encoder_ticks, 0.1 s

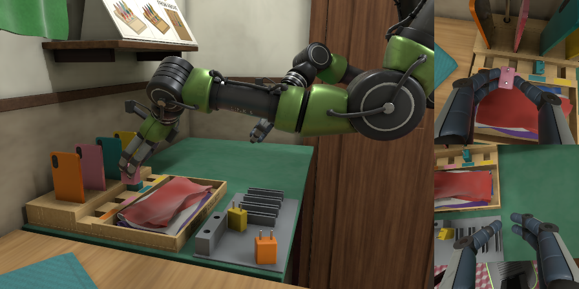R joints -13 -26 136 24 -65 104, 416 -138 157, 53 -14 -84, -26 -97 0, 14, tips 0 -16 145, 12 15 146, -12 15 147. L joints -12 21 79 41 -71 74, 695 21 122, 56 -9 -82, -21 -98 -4, 19, tips 0 18 145, 12 -17 147, -12 -19 147. Torso joints 678. Base. Camera 467 710 350, 6 -97 -25, -100 -6 -1
1900,1748,3591,2325,1309,3233,14,0,-16,145,12,15,146,-12,15,147,1907,2287,2952,2509,1235,2887,19,0,18,145,12,-17,147,-12,-19,147,678,0,0,2048

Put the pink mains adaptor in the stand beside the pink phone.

1901,1747,3591,2326,1309,3233,15,0,-17,146,12,15,147,-12,15,146,1892,2351,2825,2516,1297,2856,4,0,3,139,12,-4,142,-12,-6,142,678,0,0,2048
